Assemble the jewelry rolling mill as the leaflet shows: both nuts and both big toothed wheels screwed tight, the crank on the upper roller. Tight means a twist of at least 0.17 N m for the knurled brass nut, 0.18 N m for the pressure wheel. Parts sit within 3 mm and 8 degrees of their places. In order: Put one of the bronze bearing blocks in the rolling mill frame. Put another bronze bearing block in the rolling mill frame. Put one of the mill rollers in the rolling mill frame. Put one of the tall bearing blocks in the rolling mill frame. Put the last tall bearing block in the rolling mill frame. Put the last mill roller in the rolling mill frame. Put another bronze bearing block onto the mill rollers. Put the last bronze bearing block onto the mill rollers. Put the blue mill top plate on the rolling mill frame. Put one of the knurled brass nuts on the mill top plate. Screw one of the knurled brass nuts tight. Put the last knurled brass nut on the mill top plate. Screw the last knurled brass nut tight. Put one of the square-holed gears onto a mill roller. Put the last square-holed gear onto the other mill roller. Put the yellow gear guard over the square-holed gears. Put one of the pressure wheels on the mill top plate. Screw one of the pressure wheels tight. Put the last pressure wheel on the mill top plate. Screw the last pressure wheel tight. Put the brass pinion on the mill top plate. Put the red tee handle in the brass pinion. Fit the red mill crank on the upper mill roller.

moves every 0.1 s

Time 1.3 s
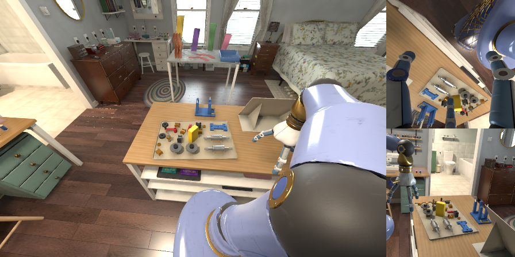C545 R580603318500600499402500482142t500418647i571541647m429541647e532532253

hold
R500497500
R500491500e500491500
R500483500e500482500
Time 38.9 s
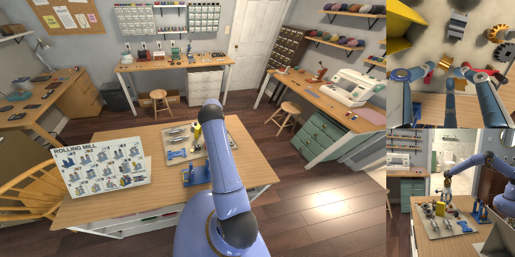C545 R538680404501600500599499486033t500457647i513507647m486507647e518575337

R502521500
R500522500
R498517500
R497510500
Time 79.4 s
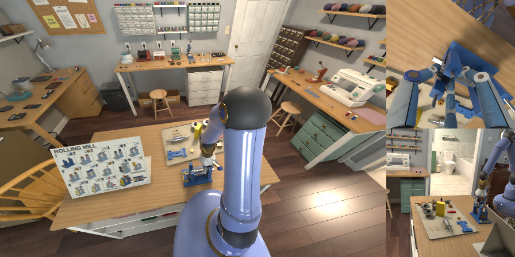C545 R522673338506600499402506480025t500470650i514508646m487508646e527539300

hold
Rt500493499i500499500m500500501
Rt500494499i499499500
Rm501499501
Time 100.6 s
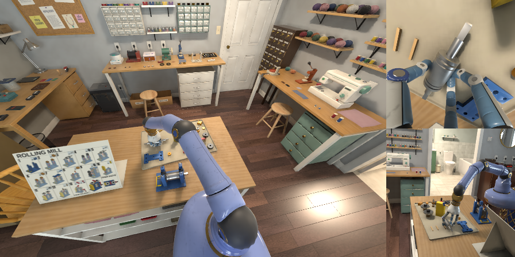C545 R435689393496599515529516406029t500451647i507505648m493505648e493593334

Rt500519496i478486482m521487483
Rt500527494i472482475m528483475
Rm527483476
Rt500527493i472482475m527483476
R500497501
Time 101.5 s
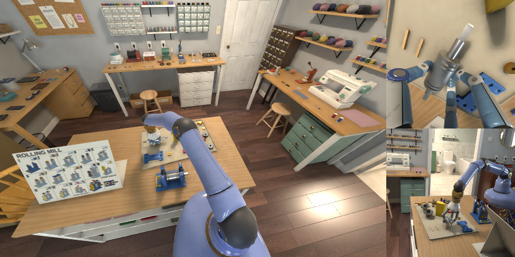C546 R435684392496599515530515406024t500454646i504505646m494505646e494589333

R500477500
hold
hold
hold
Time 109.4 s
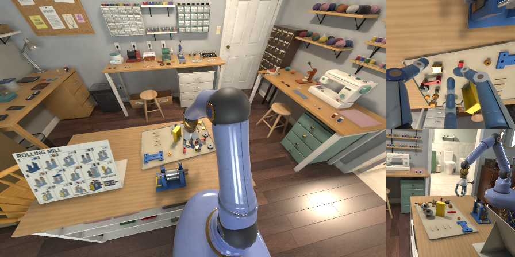C545 R499659369500600504411498545042t500444646i514507647m487508647e522544307

R513510524499536501500
R513512524499537501500
R513514526499537501500
R515518527499537501500
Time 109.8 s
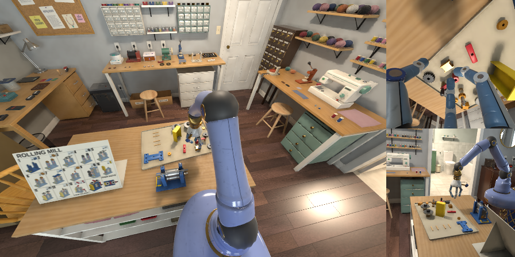C545 R505665380500600502448499586042t500444646i514507647m487508647e519551316

R515523527499535501500
R512526522499525500500
R509525515500515500500
R504516507501507500500
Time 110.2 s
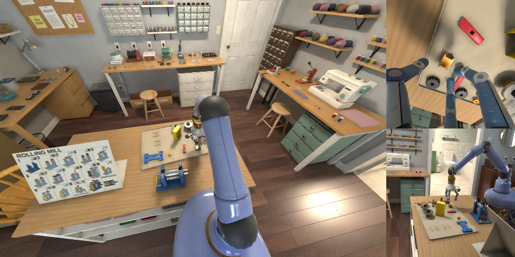C545 R510676388501600500480500598042t500444646i514507647m487508647e517560326

hold
hold
hold
Rt500512500i503502500m497502500
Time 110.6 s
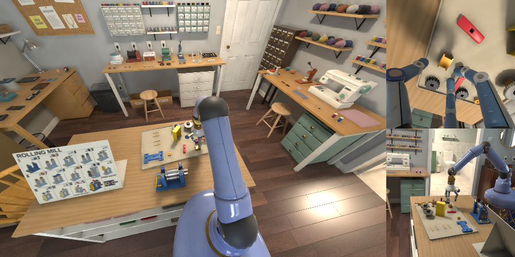C545 R510676389501600500480500598042t500444646i514507647m487508647e517561326

hold
Rt500512500
Rt500506500
hold
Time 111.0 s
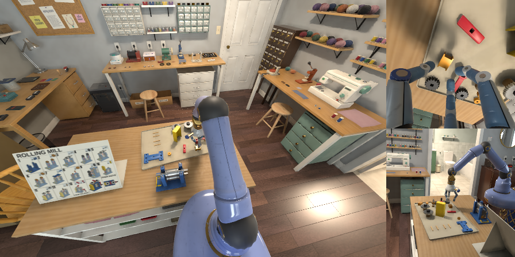C545 R509676389501600501480500598037t500458647i516509647m484510647e517561326

hold
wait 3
R501508499499500500500
R501517499
R500523500
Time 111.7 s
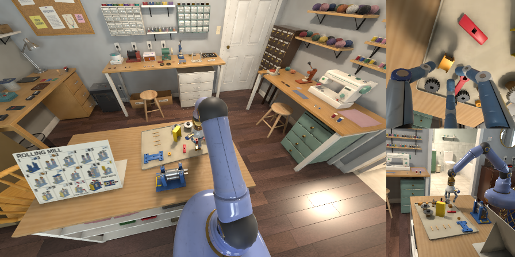C545 R510679389501600500480500598037t500458647i517509647m484510647e517563328

R500523500
R500517498
R500510496
R500504497
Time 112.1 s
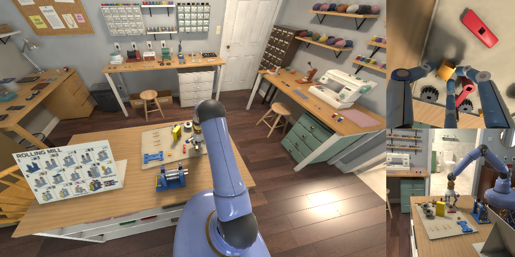C545 R510687388501600499480501598037t500458647i517509647m484510647e516567331

hold
hold
Rt500508500
Rt500504502
Rt500504502
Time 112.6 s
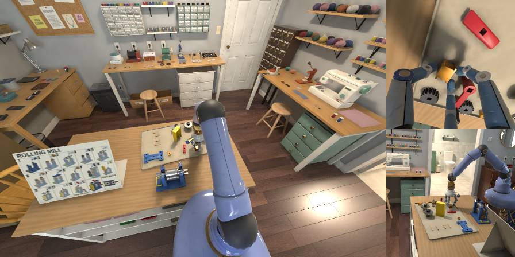C545 R510688388501600500480500598035t500462647i517510647m484510647e516567331

Rt500504502
Rt500506501
Rt500508500
Rt500508500
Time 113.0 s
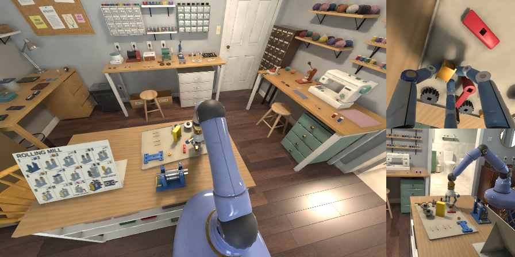C545 R510688388501600500480500598031t500467649i517510647m484510647e516567331

Rt500509499
Rt500510499m499499499
Rt500510498i500498500m499498499
Ri500496500m499496499
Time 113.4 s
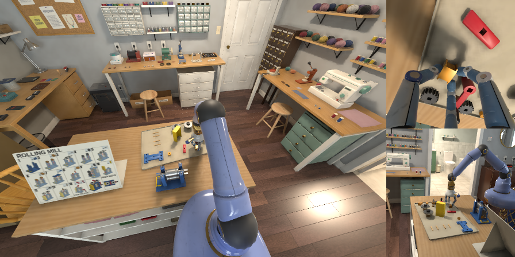C545 R510688388501600500480500598029t500472650i517512647m483512647e516567331

Ri500494499m499493498
R500498500i500492499m500492498
R500488500i499492498m501491498
R501476499
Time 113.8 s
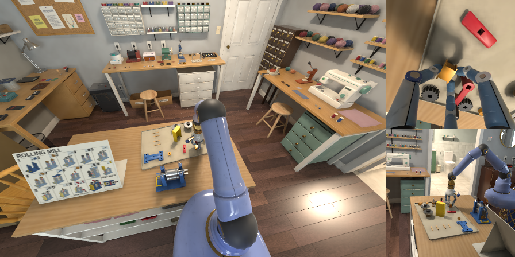C545 R510684388501600500480500598029t500472650i516510647m483510646e516566330

R501470499
R500472500499500500500
R500483500
R500494500
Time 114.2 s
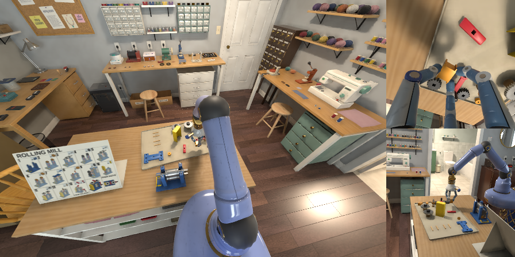C545 R510675387501600499480501598029t500471650i516510647m483509646e517560326

hold
hold
R498488495500497500500
R496476489500493500500
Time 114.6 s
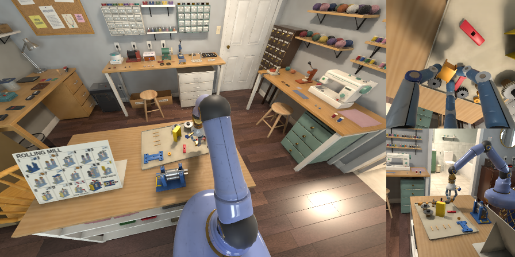C546 R510673387501600499478501598029t500471650i516510647m483509646e517559324

R490468478500484500500
R485466468501475499500
R482469462502469499500
R481475461501467498500
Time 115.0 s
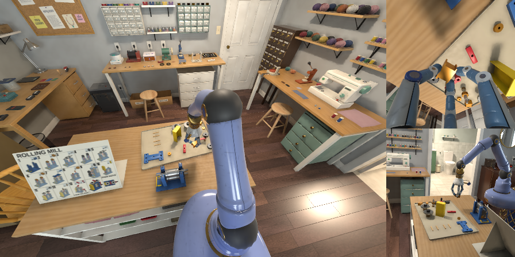C545 R503659373501600502442499582028t500471650i516510647m483509646e519547311

R482481463501466498500
R482484464501466498500
R482486463501466498500
R482488462501465497500
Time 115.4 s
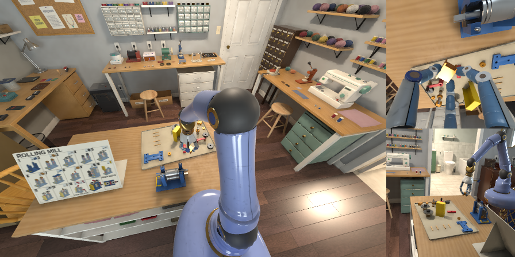C545 R495652357502600506409500543028t500471650i516510647m483509646e521539298

R482490461501466497500
R480493458500466496500
R479499454500468496500
R478506455500471497500
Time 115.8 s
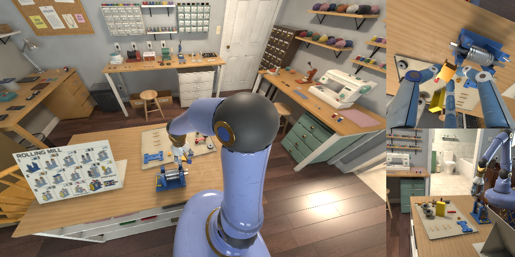C545 R487651338504599509400505494028t500471650i516510647m483509646e523535286

R484514466500480498500
R491519480500490499500
R496513492499496500500
R499504497
